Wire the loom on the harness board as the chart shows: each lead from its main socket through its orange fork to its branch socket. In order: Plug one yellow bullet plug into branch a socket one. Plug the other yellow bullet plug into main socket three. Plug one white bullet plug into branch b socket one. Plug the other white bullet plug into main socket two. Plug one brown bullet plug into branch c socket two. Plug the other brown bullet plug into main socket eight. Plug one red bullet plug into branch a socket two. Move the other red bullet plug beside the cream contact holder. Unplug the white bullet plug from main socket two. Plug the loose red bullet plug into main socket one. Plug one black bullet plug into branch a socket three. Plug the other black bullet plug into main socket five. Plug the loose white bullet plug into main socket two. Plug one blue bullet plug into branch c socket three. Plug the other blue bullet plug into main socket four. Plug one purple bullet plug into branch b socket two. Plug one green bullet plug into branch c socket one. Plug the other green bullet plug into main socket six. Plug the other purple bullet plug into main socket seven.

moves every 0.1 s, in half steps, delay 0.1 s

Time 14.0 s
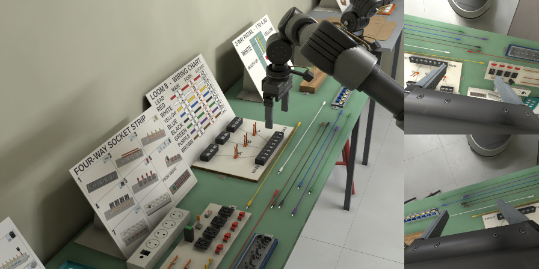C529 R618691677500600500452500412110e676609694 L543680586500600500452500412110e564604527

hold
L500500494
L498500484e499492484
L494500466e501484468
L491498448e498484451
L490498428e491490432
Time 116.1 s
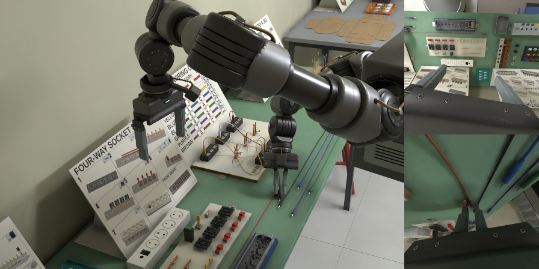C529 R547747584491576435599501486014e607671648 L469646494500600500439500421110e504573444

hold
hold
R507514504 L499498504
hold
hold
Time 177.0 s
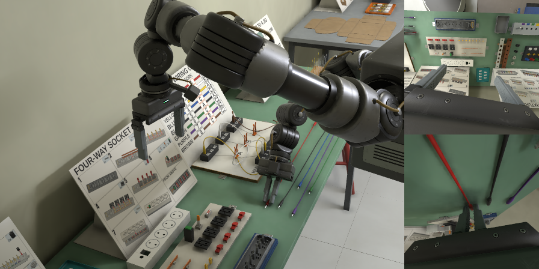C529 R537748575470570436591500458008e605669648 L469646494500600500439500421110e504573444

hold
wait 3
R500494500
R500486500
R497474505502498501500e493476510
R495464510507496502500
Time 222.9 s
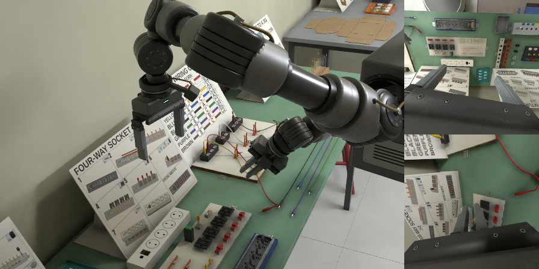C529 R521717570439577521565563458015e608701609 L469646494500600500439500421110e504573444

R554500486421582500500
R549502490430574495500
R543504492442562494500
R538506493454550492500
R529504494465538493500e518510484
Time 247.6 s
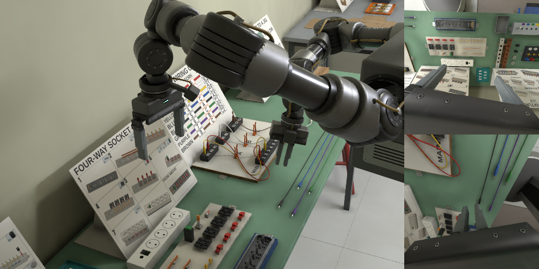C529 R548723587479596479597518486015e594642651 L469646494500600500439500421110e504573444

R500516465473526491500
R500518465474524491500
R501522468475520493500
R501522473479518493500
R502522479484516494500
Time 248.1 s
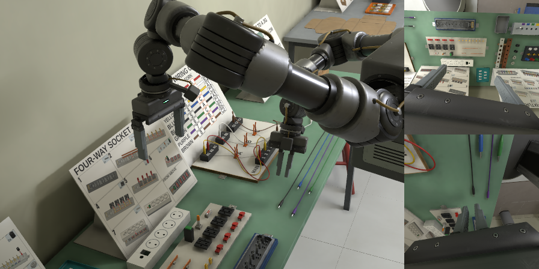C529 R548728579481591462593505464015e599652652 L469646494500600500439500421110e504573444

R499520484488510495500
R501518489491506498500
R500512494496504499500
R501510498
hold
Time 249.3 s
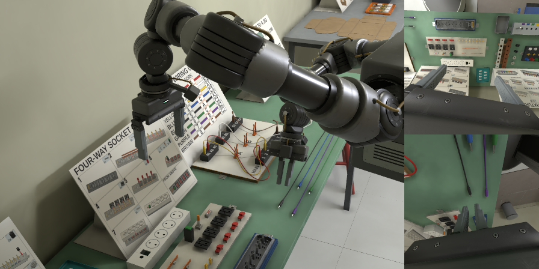C529 R548733576479587455591500458015e602659652 L469646494500600500439500421110e504573444

R500520500480504510500
R498528499476504511500
R498534499475504513500
R495534497479504512500
R496534495484504509500
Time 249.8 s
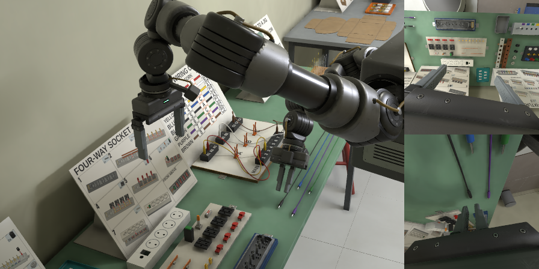C529 R547741576470575441589500455015e615670653 L469646494500600500439500421110e504573444

R496532493489502505500
R496532493
R496524495
R499520496
R500512500e499502498
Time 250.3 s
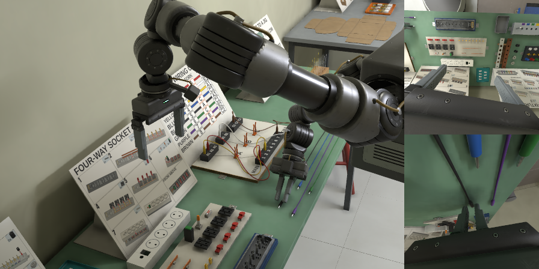C529 R546748574468571437589500455015e617676651 L469646494500600500439500421110e504573444

R500508500e498498501
hold
hold
R502500499500500500500
R502500499500500500485
hold
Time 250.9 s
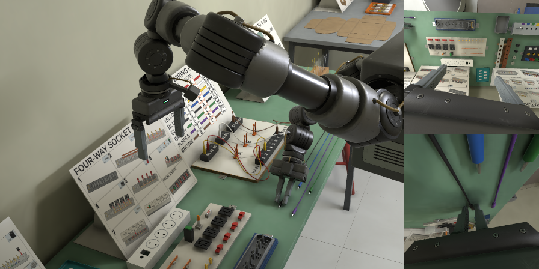C529 R546748574468571437589500454012e616676651 L469646494500600500439500421110e504573444

hold
hold
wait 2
R500494500
R498486501
R495474505502498501500
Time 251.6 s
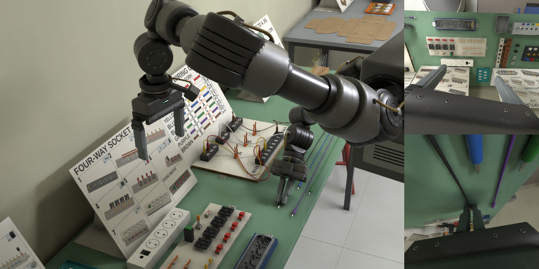C529 R546748574468571437589500454008e616675651 L469646494500600500439500421110e504573444

R493464510505496503500
R487450520511492503500
R481438528516488506500
R474430539521482507500
R470432546525480507500
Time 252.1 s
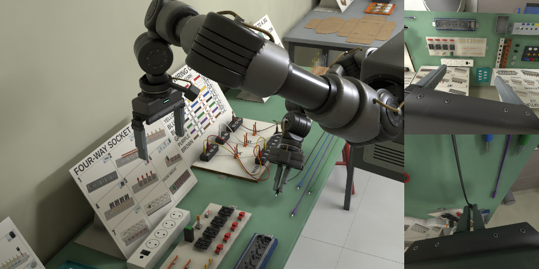C529 R543736579469575442592507461008e611664655 L469646494500600500439500421110e504573444

R465430552529478508500
R464432554532478510500e457408508
R462436557532476510500
R462442557532476510500
R464452554530476510500
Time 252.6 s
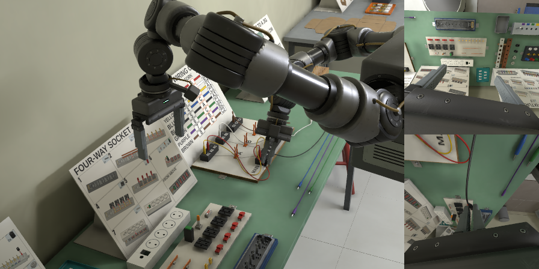C529 R534719593473586457596522484008e601642657 L469646494500600500439500421110e504573444

R464460554530478510500
R464470554532478510500
R464474554532476512500
R464478554532476512500
R463478552531478512500
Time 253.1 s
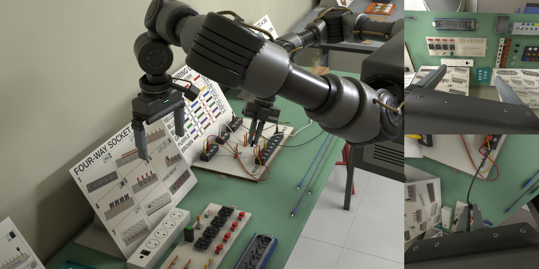C529 R524710607471593476594532512008e595629654 L469646494500600500439500421110e504573444

R463480552530478510500
R465482554532478510500e480462483
R465486554532476510500e483464484
R465492552532476512500
R465498552532478512500
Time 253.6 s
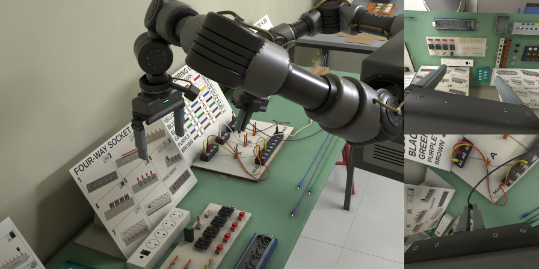C529 R515705621466594495585533540008e590621650 L469646494500600500439500421110e504573444

R467502551531478512500
R467504551530478510500
R467506551530478510500
R466508549532476512500
R466512549532476512500
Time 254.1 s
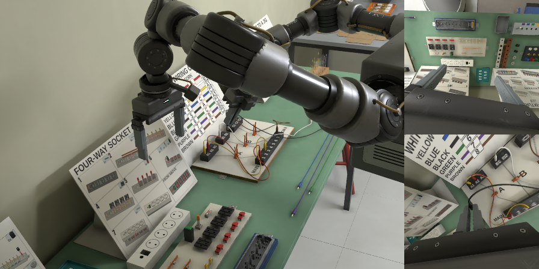C529 R506706634456589513572526565008e588620648 L469646494500600500439500421110e504573444

R468516549531478512500
R469522551531478512500
R471532550531478512500
R470540546530478510500e492528494
R474546541526480509500e496538495
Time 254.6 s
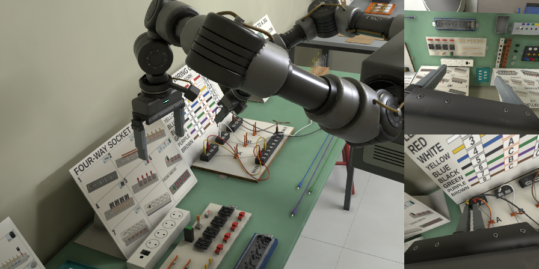C529 R498712647444579526555511583008e587626647 L469646494500600500439500421110e504573444

R478550533521482508500e501556498
R486554525514488506500e509560502
R493554519510492505500
R496552509
R499546502502498501500e504548493
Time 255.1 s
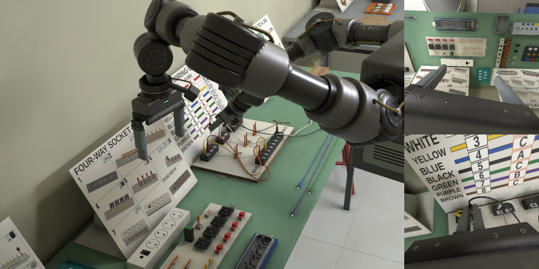C529 R493725654437571530544501590008e587639645 L469646494500600500439500421110e504573444

R499538498e507542494
R502530499
R502522499
R502520499
R500518500
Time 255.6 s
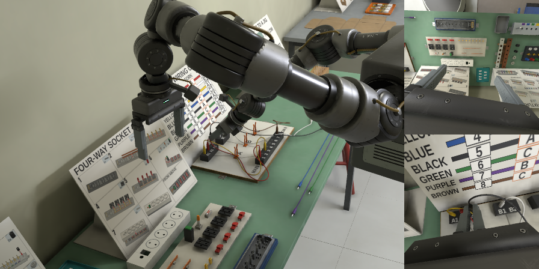C529 R493733654436571530543500590008e587646643 L469646494500600500439500421110e504573444

R500516500
R500512500
R500508500
R502506499
hold
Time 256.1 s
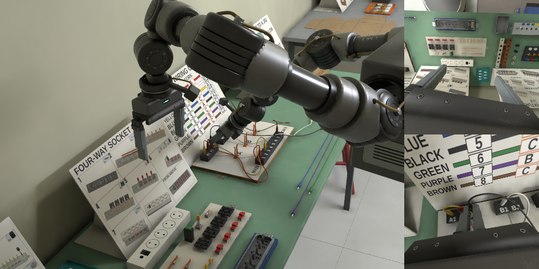C529 R493736654436571530543500590008e587648642 L469646494500600500439500421110e504573444

R500506500
hold
hold
R500504500500500500500
hold
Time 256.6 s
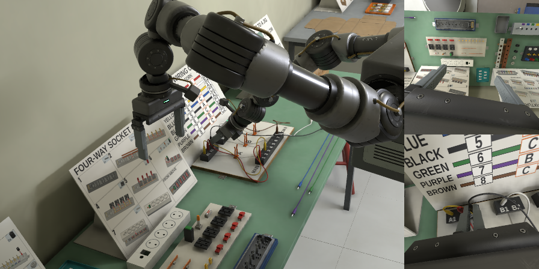C529 R493737654436571530543500590008e587649642 L469646494500600500439500421110e504573444

R502506499
R502512499499500498500
R502518499
R502522501499500496500
R502522501
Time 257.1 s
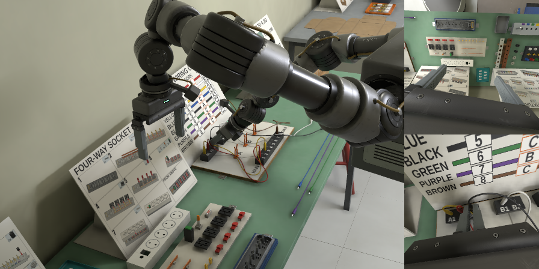C529 R493738654436570531544500590008e587650642 L469646494500600500439500421110e504573444

R504524501
R504526501
hold
hold
hold
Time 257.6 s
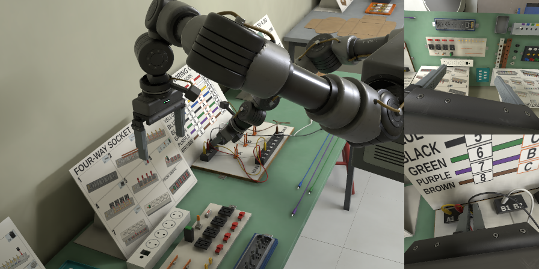C529 R493739654436570531544500590008e587651641 L469646494500600500439500421110e504573444

hold
hold
hold
hold
R502516499
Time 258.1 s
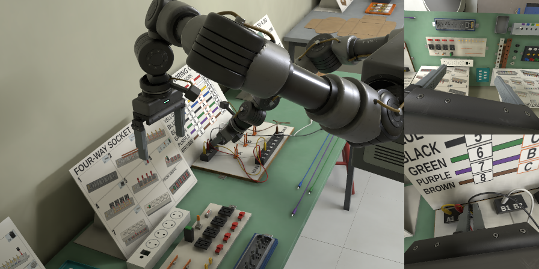C529 R493739654436570531544500590008e587651641 L469646494500600500439500421110e504573444

R502508499
R500502500499500498510
R500500500499500498507
hold
hold
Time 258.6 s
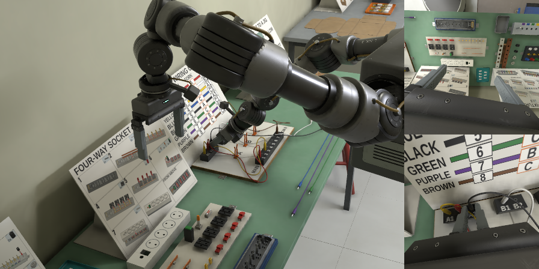C529 R493740654436571531544500590016e587651641 L469646494500600500439500421110e504573444

hold
R503496497
R507492496
R512480497
R517466495
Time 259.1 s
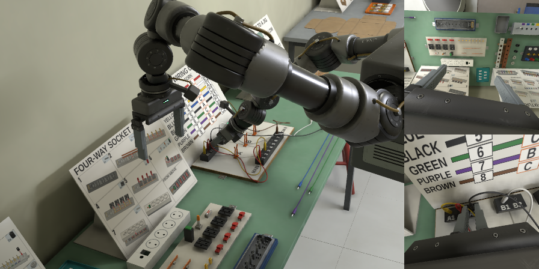C529 R494738653437571531544500590015e588649643 L469646494500600500439500421110e504573444

R523454493500498500500
R529448492499498498500
R539446497500496494500
R547448503501492487500e524438535
R555454511501488483500e529434535
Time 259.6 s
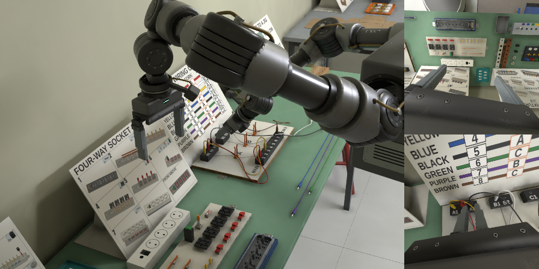C529 R501726652438572530542499591015e593636652 L469646494500600500439500421110e504573444

R563460517502486479500
R571476523501484475500
R577486530502480470500
R582496533501478468500
R583496535503478468500e539476526
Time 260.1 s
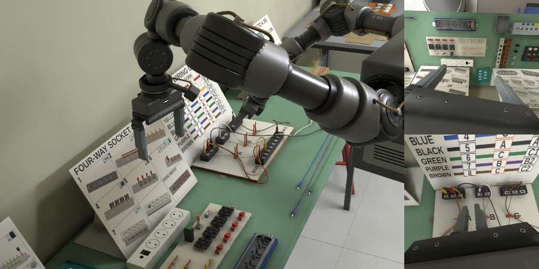C529 R519719657450584523527490596015e602623660 L469646494500600500439500421110e504573444

R583498536503478468500
R585500536503478466500e537486521
R585500536503478466500e532490518
R583504535503478466500
R583506536503478468500
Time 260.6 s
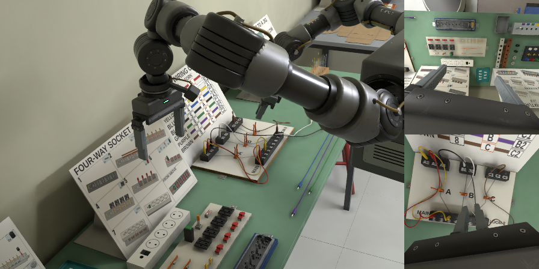C529 R540718666471594518503483598015e612619665 L469646494500600500439500421110e504572444

R583508536503478468500e522496510
R583506536501478468500e522502510
R585510536501478466500e519506509
R583510536503478468500e514506506
R583512536503478468500e505506503
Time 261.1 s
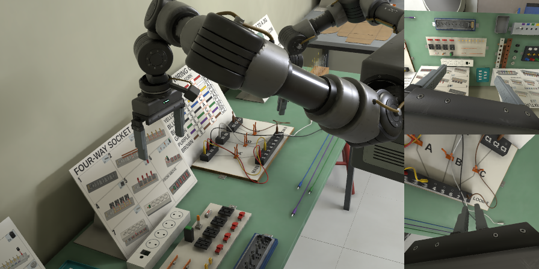C529 R562720676495599516478483596015e617619668 L469646494500600500439500421110e504573444

R583512536503478468500e502502501
R584512538503478468500
R583516536503478468500
R581516537503480468500
R576522534504480470500
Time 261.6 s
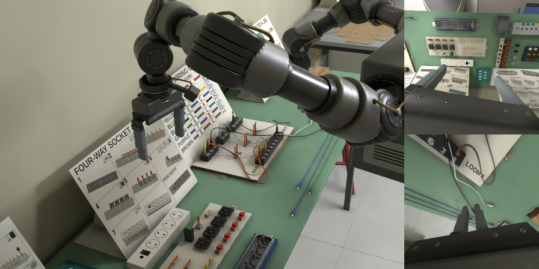C529 R583723685519596520456490589015e618620668 L469646494500600500439500421110e504573444

R570524532504482472500
R560524527504484476500e502532501 Le500498500
R548524522501486481500
R536522517501490487500
R524518512502494491500
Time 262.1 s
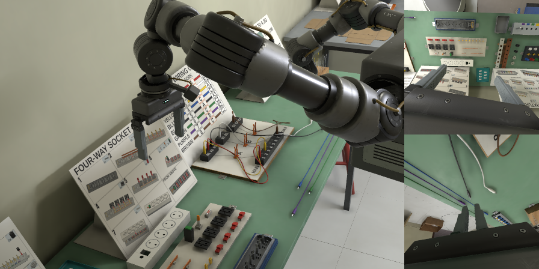C529 R599730693536590526442499581015e618627668 L469646494500600500439500421110e504572444

R514514506
R504510501501498498500
hold
hold
hold
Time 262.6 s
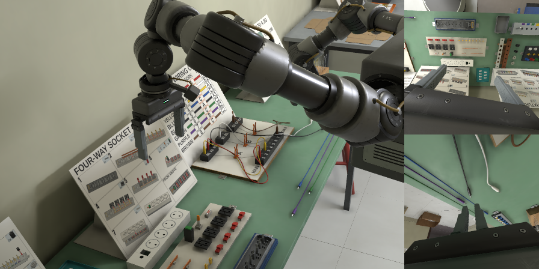C529 R601732694538588528440500580015e617628668 L469646494500600500439500421110e504572444

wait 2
R500506500501500498500
R500512500505502495500
R502524501509502487500
R504532501513500482500
R507540502513500482500
